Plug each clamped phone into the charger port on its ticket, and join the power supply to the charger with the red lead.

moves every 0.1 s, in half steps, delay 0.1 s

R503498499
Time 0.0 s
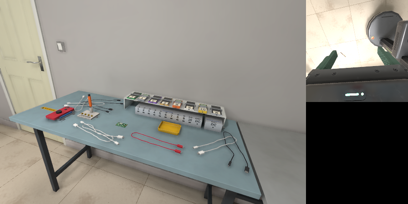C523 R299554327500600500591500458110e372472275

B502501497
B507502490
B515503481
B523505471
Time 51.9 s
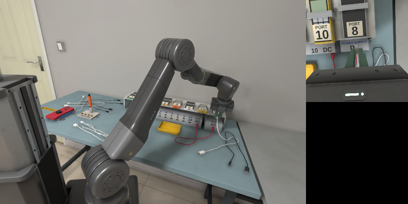C523 R602600443513592536594500467010e519510380

R500498504
R504498514
R504498518500502500500
R503498515
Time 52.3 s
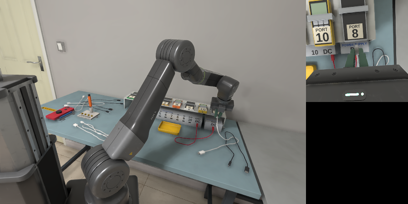C523 R602600445513592536594500467010e519510381

R502498513503500499500
R503498511
R506498514505500498500
R506498519506500497500
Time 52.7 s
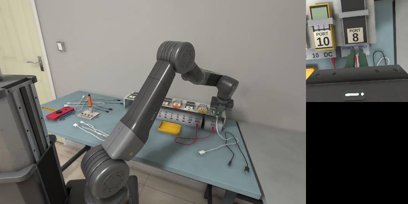C523 R603600447512592536594500467010e520512382

R507498517
hold
hold
hold
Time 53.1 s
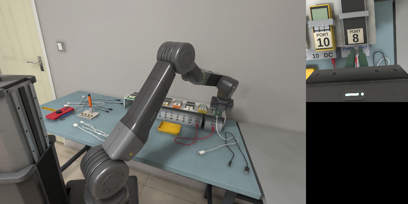C523 R603600447512592537594500467010e521512383

R508496520506500497500
R507496524509500496500
hold
R508496523
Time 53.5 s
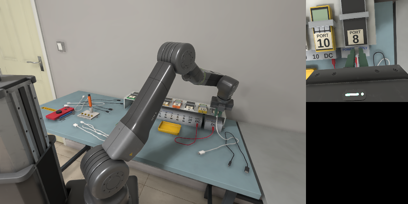C523 R603600448512592537594501467010e521513383

hold
hold
R502496508505500496500
R499496497501500498500
R497496496
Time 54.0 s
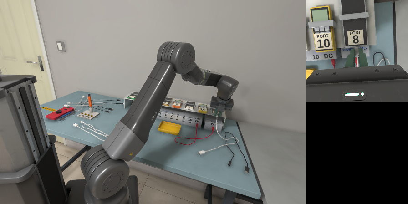C523 R603600448513592537594500467010e521512383

R497496496500500500500
hold
hold
hold
hold
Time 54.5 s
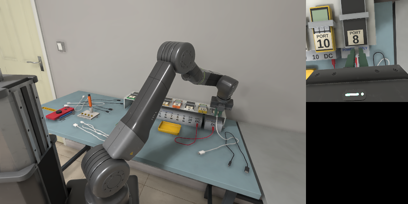C523 R603600448513592537594500467010e520512383

R497496496500500500510
hold
hold
hold
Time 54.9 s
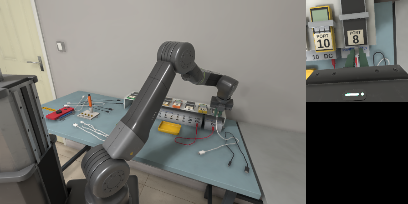C523 R603600448513592537594500467019e520512383

hold
hold
R498486492
R494472486
R489468478501492498500
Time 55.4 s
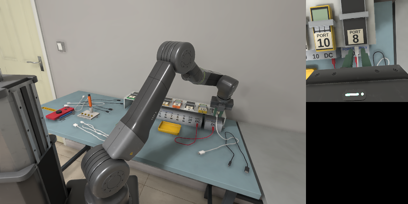C523 R603599447513592536594500467020e520511382

R484474474500482500511
R481488467500470500500
R478502464500460500500
R473510456500448500500
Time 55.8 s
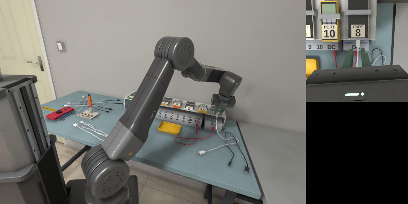C523 R601594443510592538597500475020e518508378

R469510452500440500500
R466510448500436500500
R465512447500434500500
R465512446500434500500
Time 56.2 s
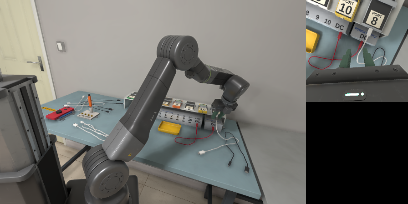C523 R594597432492592538598499521031e520507374

R465512446500434500500
R465512447500434500500
R466512448500434500500
R467512446500434500500
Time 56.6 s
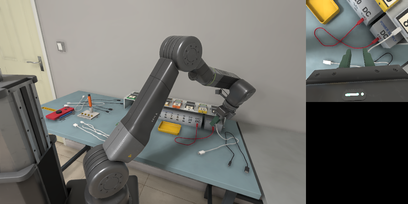C523 R587600421476592530577499564031e522508372

R465512446500434500500
R465512447500434500500
R467512446498434499500
R467512446498434499500
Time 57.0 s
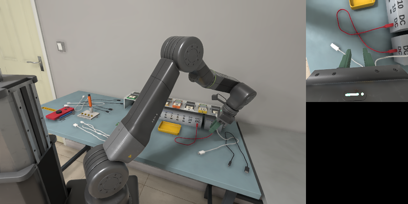C523 R580603410464592515537499593031e523508371

R466512448500436500500
R469512452500442500500
R473512456500448500500
R479516466500458500500
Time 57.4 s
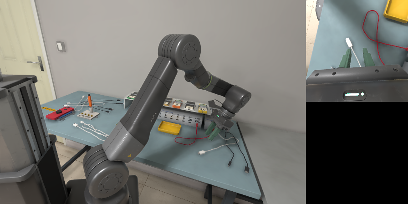C523 R574606399462592497491499600031e520506371

R485522476498470499500
R491530486498484499500
R495530493500494500500
R497520496
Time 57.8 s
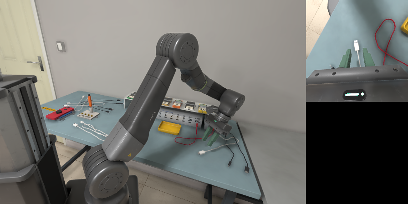C523 R570611394464592488468500595031e519506372

hold
hold
hold
R495508497
R491518495
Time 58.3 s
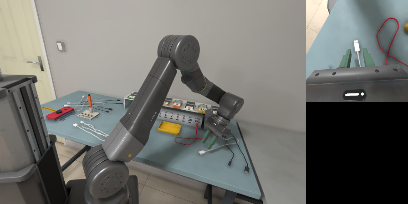C523 R570613394463592488468500595031e520507373

R488530493
R487538495
R490534497
R495524497
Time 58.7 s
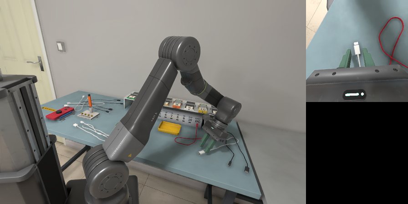C523 R568620393463592488468500595031e521508374

R497512496500502500500
hold
R498500499500500500500
R498500499500500500469
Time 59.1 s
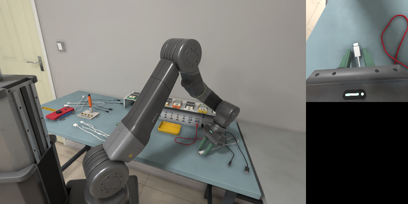C523 R568623393463592488469500595031e523509375

hold
hold
hold
hold
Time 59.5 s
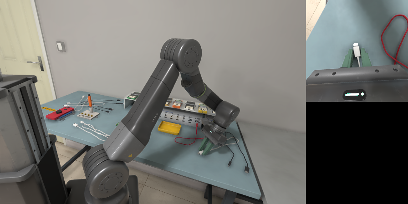C523 R568623393463592488469500595015e523510375

hold
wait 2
R498482499
R498464499
R494454506500508500500
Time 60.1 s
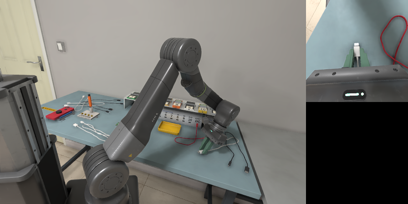C523 R568621393463592488469500595015e522509374

R492454516500520500500
R485456528500534500500
R478460538500548500500
R473456547500558500500
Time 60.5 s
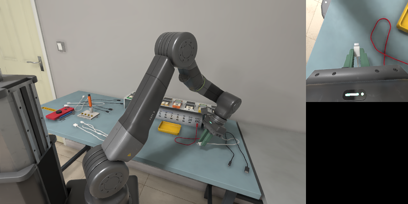C523 R565612397462592495487500599015e518505372

R472452553500566500500
R471452555502568501500
R471454555502568501500
R472460553500566500500
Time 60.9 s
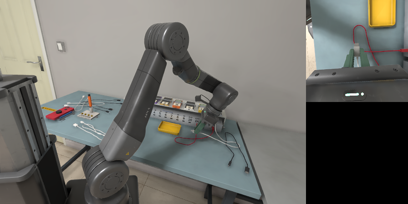C523 R560602409463592514535500594015e510500368

R472466549500562500500
R477476540500554500500
R481484531500542500500
R488490523502530501500
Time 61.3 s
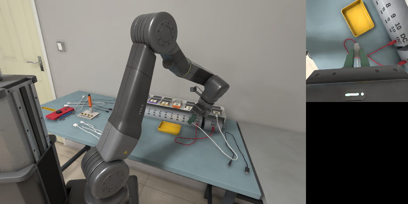C523 R555596419472592527571500571015e501495364

R493496514502520501500
R494498511500514500500
R493500512501516498500
R487504520501526498500
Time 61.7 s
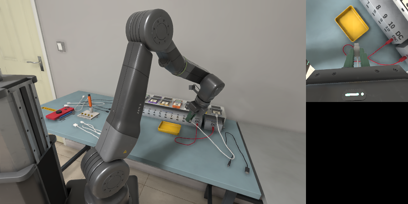C523 R553595423477592531580500559015e497494363

R482510529500538500500
R479520539500550500500
R476528546500560500500
R473536551500564500500
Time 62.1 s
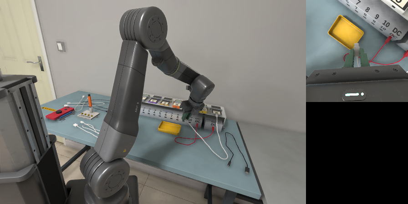C523 R550599430488592537595500531015e494493363

R472542553500566500500
R474544550501564498500
R477540547501558498500
R488538548502544501500
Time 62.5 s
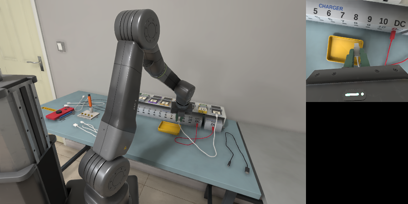C523 R544608441506592538599499485015e489493369

R499540549502528501500
R505534541500514500500
R507522529500506500500
R506510514
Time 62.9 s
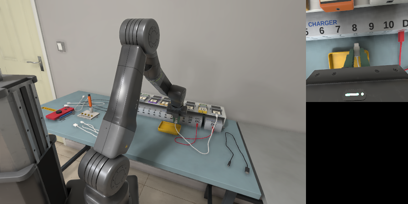C523 R544616451513592536594500467015e490497379

hold
hold
hold
R501502503
R502508508
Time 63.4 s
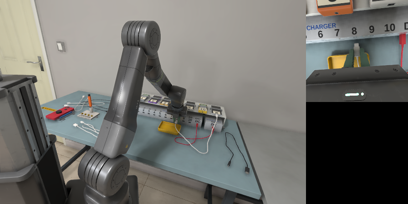C523 R544617452513592537594500467015e491499381

R503506511
R502500510
R502498508
R502500508
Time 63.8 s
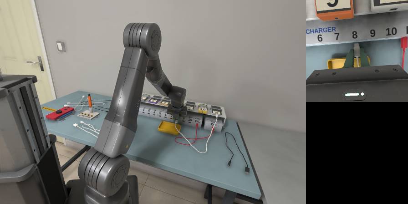C523 R545618455513592537594500467015e492500383

R504498509
R503498511
R505498516503500499500
R506498519506500497500
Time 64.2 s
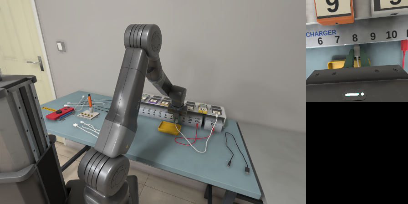C523 R546618456513592536594500467015e493501384

R507498517
R507498517
hold
hold
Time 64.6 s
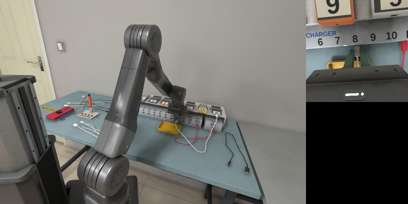C523 R546618457513592536594500467015e493501385

R508498520508500498500
R508498523
R509498525508500498500
R510498528511500497500
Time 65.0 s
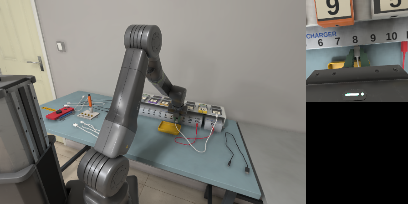C523 R546618457513592537594500467015e493501385

R510498528
hold
hold
hold
